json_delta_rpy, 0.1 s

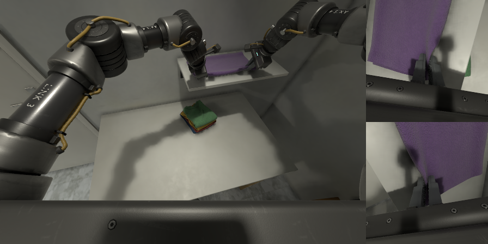R 756 -343 382, 44 9 -89, 87 21 45, 8. L 696 -99 380, 50 -30 -81, -87 -22 -45, 8. Base. Head 0 54. Camera 121 0 775, 58 0 -81, 0 -100 0

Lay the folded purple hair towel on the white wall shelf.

{"right": {"position": {"x": -1.0, "y": 0.0, "z": 1.9}, "grip": 0.19}, "left": {"position": {"x": -0.9, "y": 0.0, "z": 2.9}, "grip": 0.19}}
